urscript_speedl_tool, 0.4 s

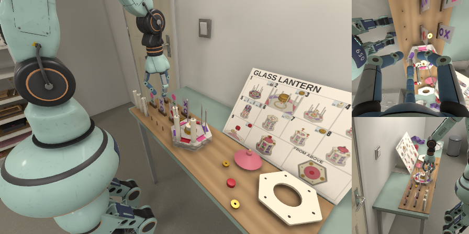R -86 304 620, 1 100 -1, 100 -1 -1, 35, tips 0 -26 146, 22 13 146, -22 13 147. Base. Camera 513, -4 58 81, 100 7 0

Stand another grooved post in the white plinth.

speedl(in_tool([0.184, -0.186, 0.070, 0.00, 0.00, 0.86]), a=5)
rq_move(193)
set_thumb([0.000, 0.000, 0.000])
set_index([0.000, 0.000, 0.000])
set_middle([0.000, 0.000, 0.000])
set_base([0.000, 0.000, 0.000])
